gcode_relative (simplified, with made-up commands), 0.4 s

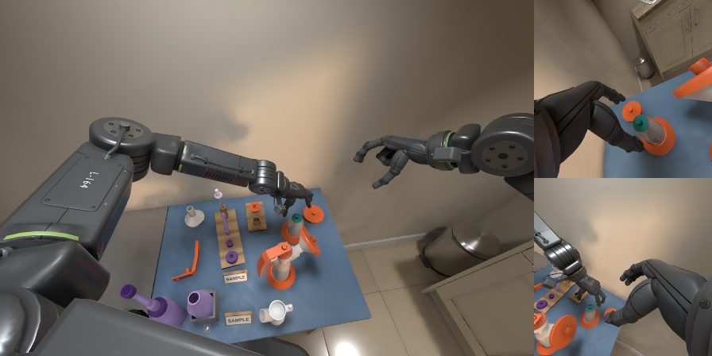R 480 -120 395, -14 43 -89, 88 46 8, 59, tips 13 3 105, 20 75 105, 6 75 105, -8 34 55, -18 33 50. L 504 12 160, -5 -8 -100, -63 78 -3, 75, tips 13 5 104, 20 -81 107, 5 -84 105, -9 -34 56, -18 -33 50. Base. Camera 131 17 726, 63 16 -76, 24 -97 0

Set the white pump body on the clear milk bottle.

T1 G91 G1 X-22.9 Y6.0 Z-19.1 A-0.6 B-6.2 C13.4 S59.4
T2 G91 G1 X-4.1 Y21.6 Z23.6 A-9.3 B6.3 C7.7 S72.5
T2 M100 (thumb) 0.1 0.5 1.0
T2 M100 (index) 0.1 0.5 1.2
T2 M100 (middle) -0.1 0.9 0.0
